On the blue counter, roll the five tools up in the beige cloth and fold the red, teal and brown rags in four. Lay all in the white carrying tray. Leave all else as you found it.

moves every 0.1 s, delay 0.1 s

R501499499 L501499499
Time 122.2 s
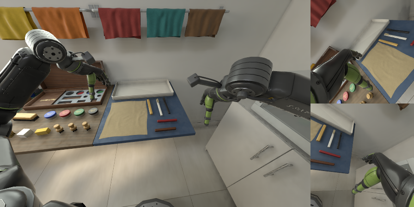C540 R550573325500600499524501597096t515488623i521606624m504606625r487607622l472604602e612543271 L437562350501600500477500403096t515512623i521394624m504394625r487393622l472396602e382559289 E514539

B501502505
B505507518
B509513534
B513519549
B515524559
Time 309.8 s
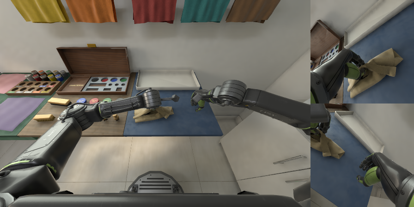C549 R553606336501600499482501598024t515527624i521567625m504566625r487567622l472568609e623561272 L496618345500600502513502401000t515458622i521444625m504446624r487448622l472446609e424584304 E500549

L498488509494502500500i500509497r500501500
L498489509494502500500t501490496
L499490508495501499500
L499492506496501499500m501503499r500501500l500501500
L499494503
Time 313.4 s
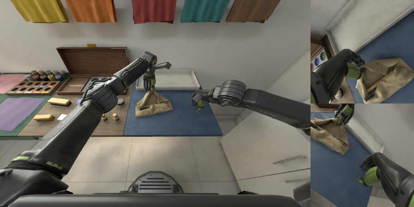C549 R553607336501600499482501598024t515527624i521567625m504566625r487567622l472568609e622561272 L494615377501590456505456410000t516457622i522444625m504447624r487450622l472448609e451565311 E500549

hold
hold
hold
hold
L499502501503501500500
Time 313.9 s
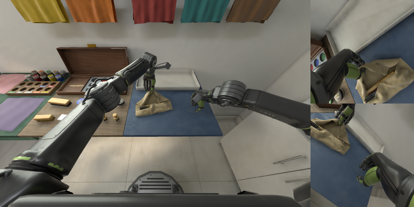C549 R553607336501600499482501598024t515527624i521567625m504566625r487567622l472568609e623561272 L493616378501590456505456410000t516457622i522444625m504447624r487450622l472448609e454564311 E500549

L499506503505501499500
L499509503507501499500e488505501
L499510504508501500500e487505499
L499510504509500500500e488506500
L499510503509500499500e487510499
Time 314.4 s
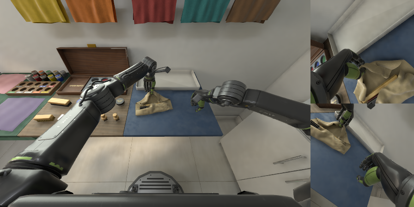C549 R553607336501600499482501598024t515527624i521567625m504566625r487567622l472568609e623561272 L493621381500594467503467406000t516457622i522444625m504447624r487450622l472448609e449566311 E500549

L499508502509501499500
L499507501508502499500
L499505500507502500500
L500504499506501500500
L500502499t501496498i499504498m500498500r500496500l499496501
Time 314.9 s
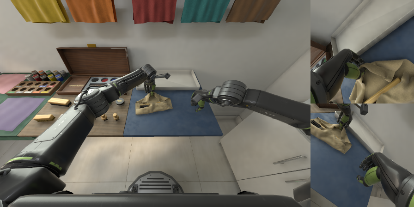C549 R553607336501600499482501598024t515527624i521567625m504566625r487567622l472568609e623561272 L493625383500598481501481402000t516457622i522444625m504447624r487450622l472448609e442571311 E500549

L499500499t500509501i499494500m500490501r500486501l499488501
Lt499517502i499488500m500486501r500484500l500485500
Lt499518503i500487501m500487501
Lt500511501i500492500r500492499l501493499
Ll501495499
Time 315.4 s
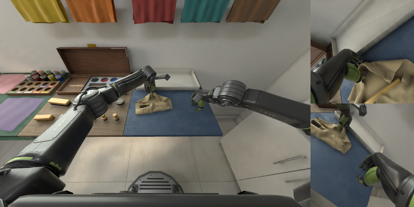C549 R553607336501600499482501598024t515527624i521567625m504566625r487567622l472568609e623561272 L494626383500599483501483401025t515473625i521433625m504434625r487434622l472433610e441572310 E500549

Lm499497500
hold
Lm499497500
Lm500496500
hold
Lm500496501
Lm500496501
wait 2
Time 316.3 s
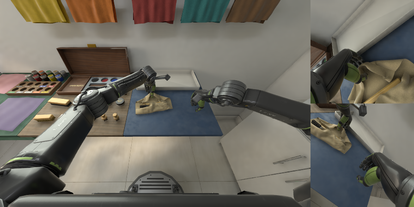C549 R553607336501600499482501598024t515527624i521567625m504566625r487567622l472568609e623561272 L494626383500599483501483401030t515476624i521431625m504431625r487430621l473429609e440572311 E500549

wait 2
L499498500t500503500i500497500m500493500r500497500l500496500
L498494500
L497488500500500500500m500493500
L497480499501500500500
L497475498m500501500
L495477498502500500500m500504500
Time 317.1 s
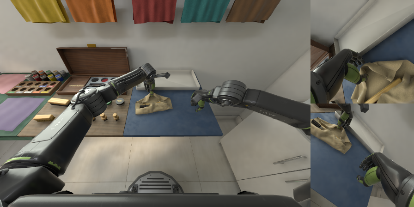C549 R553607336501600499482501598024t515527624i521567625m504566625r487567622l472568609e623561272 L493621383500599484501484401038t515478624i521428625m504423625r487427621l473425609e439570311 E500549

L494482498m500504500
L491488497502501499500
L489493494503503499500m500501500
L484496489504505500500e472500495
L480496485504507500500
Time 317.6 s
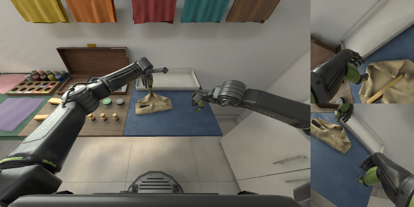C549 R553607336501600499482501598024t515527624i521567625m504566625r487567622l472568609e623561272 L489613382500599488499488401036t515479624i521428625m504427625r487427621l473425609e432567310 E500549

L477496483504508499500
L476497482504509499500
L477497482504509499500
L479497483504508499500
L483498487503506499500
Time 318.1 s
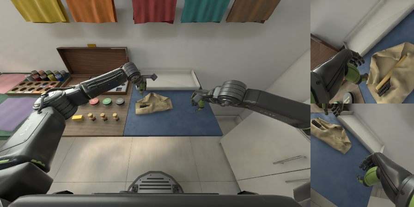C549 R553607336501600499482501598024t515527624i521567625m504566625r487567622l472568609e623561272 L478612374500600497484497401036t515479624i521428625m504427625r487427621l473425609e412569304 E500549

L487498490502505500500
L492499494
L497499498500501500500
hold
hold
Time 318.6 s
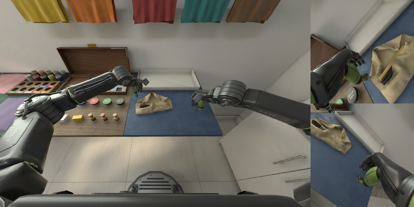C549 R553607336501600499482501598024t515527624i521567625m504566625r487567622l472568609e623561272 L472612370500600501477501403036t515479624i521428625m504427625r487427621l473425609e404570300 E500549

R493499503500498500500t500497500i500503500m500503500r500503500l500503500 L499500494r500503500l500503500
R487500507500497500500 L498501490500499500500t500496500i500502500m500501500
R481501510501496500500 L497503486500498500500t500497500i500503500m500503500
R479501512501495500500 L498503484500498500500t500495500m500502500
R477501514500495501500 L497504482500498500500t500501500i500499500m500501500
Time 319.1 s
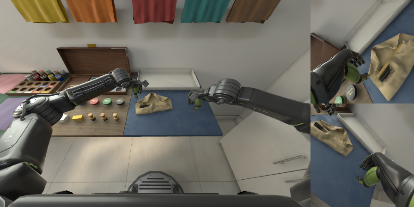C549 R548607339500600500478500598030t515525624i521569625m504569625r487570622l472571609e620562277 L472612366500600500478500402032t515476624i521430625m504429625r487430621l473428609e403570299 E500549

R477501515500495501500 L497504482499498500500t500494499i500503500m500502500
R477502515501495500500 L498504483499498500500t500501500i500501500m500501500e494500496
R478503515501495500500 L498503484500498500500
R479504514501495500500 L498502487500498500500i500499500
R480505515500495500500 L499502490
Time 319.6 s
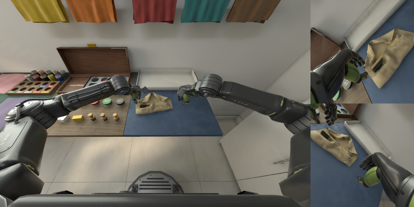C549 R536609347500600500469500595030t515524624i521569625m504569625r487570622l472571609e611564287 L471615357500600500482500402028t515474624i521432625m504431625r487430621l473428609e399571296 E500549

R481506516500495500500 L499500494500499500500
R481507517501496500500
R482509515501496500500 L500499499
R483509514500496500500
R486506511500497500500
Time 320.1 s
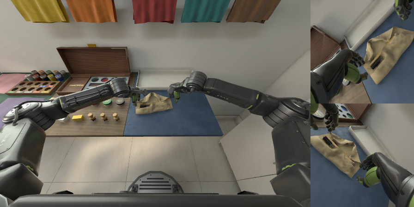C549 R526613356500600500460500592030t515524624i521569625m504569625r487570622l472571609e602567295 L470616355500600500484500401030t515475624i521431625m504431625r487430621l473428609e398572295 E500549

R490504508501498501500
R495502504501498501500
R499500501
hold
hold
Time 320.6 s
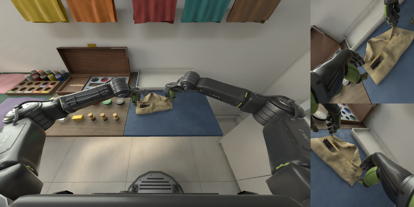C549 R521616361499600500456500590030t515524624i521569625m504569625r487570622l472571609e597568298 L471616355500600500484500401030t515475624i521431625m504431625r487430621l473428609e398572295 E500549

hold
hold
R501498499 L501499499
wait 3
R500500499500501500500t500499500i500501500m500501500r500501500l500502500 L501499500500503500500t500503500i500497500m500497500r500497500l500497500
R500500500 L503498500500507500500
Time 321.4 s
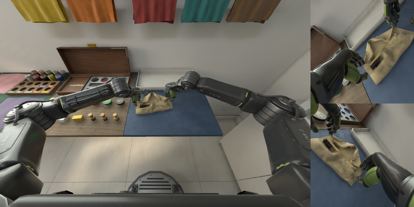C549 R522615361499600500457500590030t515524624i521570625m504569625r487570622l472571609e598568298 L471616355500600500483500401030t515475624i521431625m504431625r487430621l473428609e398572295 E500549

R500500500500501500500 L504497500500509500500t500503500
R500499499500502500500 L505497500500510500500
R500499499 L506497500500511500500
R499499499500502499500 L506497500500513500500
L507497500500514500500
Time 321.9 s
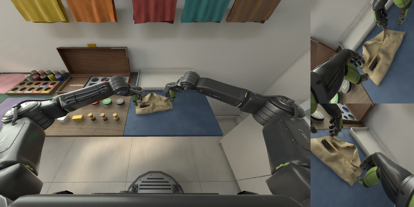C549 R522616361500600500459500591032t515524624i521570625m504570625r487571622l472573609e597568298 L474615355500600499465499406036t515479624i521428625m504428625r487427621l473425609e398571295 E500549

R499500500500502500500 L507497501500514499500
R500500500500502500500 L507498501500514499500
R500500500500502500500 L507498500500514500500
R500499500501503500500 L508498500500514500500
R500499499501503500500 L508498500500514500500
